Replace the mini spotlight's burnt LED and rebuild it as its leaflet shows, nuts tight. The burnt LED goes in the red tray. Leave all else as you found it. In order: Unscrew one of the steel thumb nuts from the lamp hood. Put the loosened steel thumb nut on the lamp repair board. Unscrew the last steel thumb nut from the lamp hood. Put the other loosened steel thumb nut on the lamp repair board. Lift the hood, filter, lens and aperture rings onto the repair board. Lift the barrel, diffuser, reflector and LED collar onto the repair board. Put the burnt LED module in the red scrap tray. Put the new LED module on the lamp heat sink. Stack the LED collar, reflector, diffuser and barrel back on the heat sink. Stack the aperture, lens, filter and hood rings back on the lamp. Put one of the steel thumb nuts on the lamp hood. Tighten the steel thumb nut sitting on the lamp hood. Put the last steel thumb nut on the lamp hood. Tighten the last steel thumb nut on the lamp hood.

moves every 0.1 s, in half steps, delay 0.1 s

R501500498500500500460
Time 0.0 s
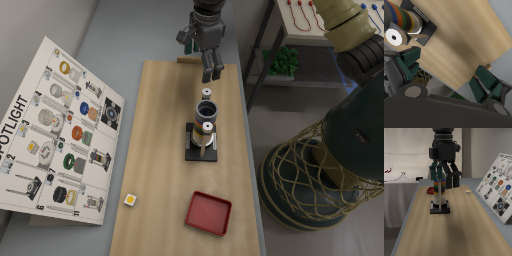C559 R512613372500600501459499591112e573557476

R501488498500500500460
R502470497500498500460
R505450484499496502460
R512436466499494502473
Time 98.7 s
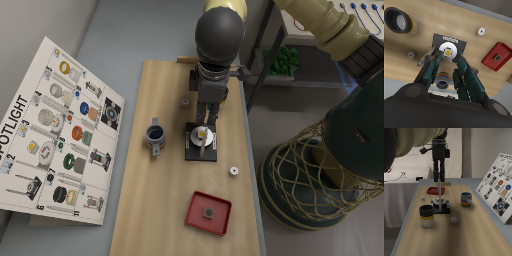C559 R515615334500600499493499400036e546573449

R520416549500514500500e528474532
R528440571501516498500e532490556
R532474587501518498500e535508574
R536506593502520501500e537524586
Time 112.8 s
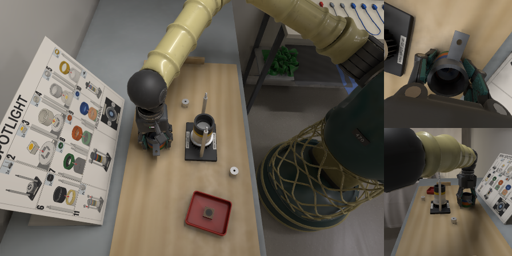C559 R479653332500600500401500489055e538581436

hold
hold
hold
R501478498
R503454500
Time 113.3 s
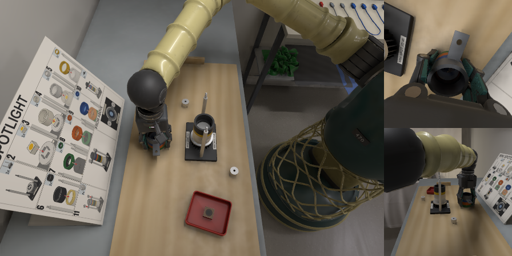C559 R479653332500600500401500489055e538581436

R510422500500504500500e513472506
R523402500500506500500e517466508
R538396500500506500500e521460512
R553406501502506501500
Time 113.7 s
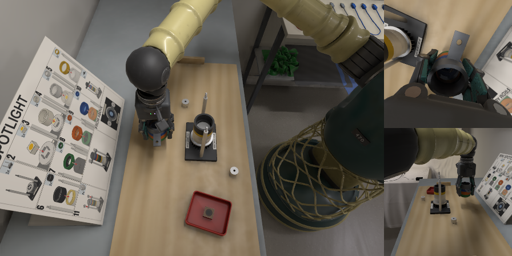C559 R482635332500600499400500492055e541575437

R569416504500508500500
R580426505501508498500
R580446505501508498500e524474527
R574468503501506498500e518486525
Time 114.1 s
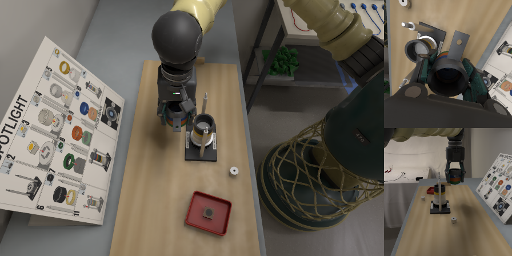C559 R498618333499600500400499497055e548565442

R554492503500506497500
R534506502
R516508500501502498500
hold
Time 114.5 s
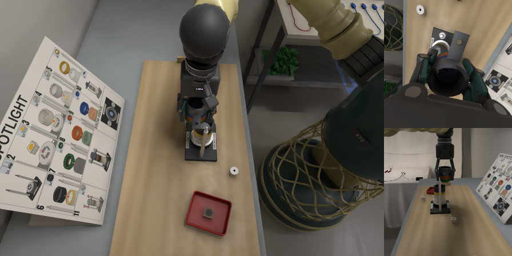C559 R508617334500600500400500501055e551563446

hold
hold
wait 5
R504498501
R508498499
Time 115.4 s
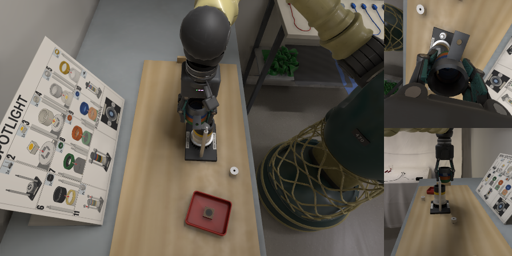C559 R508617334500600500400500501055e551563446

R511498499
R514498498
R513500500
R513500500498502499500
